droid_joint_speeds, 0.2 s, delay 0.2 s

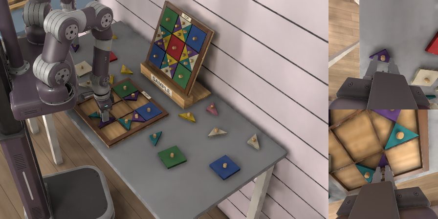R joints -30 26 63 103 1 -12 22, 238 -85 42, 0 0 -100, 12 -99 0, 13. L joints 64 48 32 89 -1 12 -45, 218 519 45, -1 -1 -100, 33 -94 1, 32. Torso joints 824. Base. Camera 29 -1441 1389, 24 68 -69, 95 -33 1

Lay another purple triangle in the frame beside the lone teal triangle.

[0.04, 0.02, 0.03, -0.02, -0.11, -0.05, 0.02, 1.00, -0.01, 0.11, 0.01, -0.08, -0.01, -0.04, 0.02, 0.66, 0.000, 0.000, 0.000, 0.00]
